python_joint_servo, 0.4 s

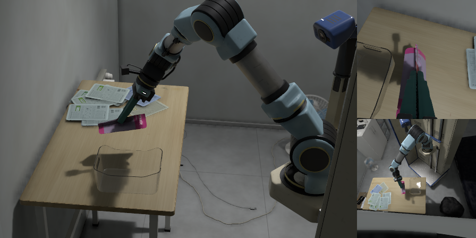R joints 53 38 -40 105 74 49 76, 338 -714 137, 44 -28 -85, -55 -83 -1, 1. Torso joints 580. Camera 1169 464 965, -58 -64 -50, -75 66 4
arm.servo_j([0.930, 0.670, -0.691, 1.829, 1.295, 0.850, 1.331])
arm.gripper.move(0.001)
torso.move(0.580)

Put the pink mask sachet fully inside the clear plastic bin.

arm.servo_j([0.707, 0.478, -0.741, 2.039, 1.240, 0.672, 1.498])
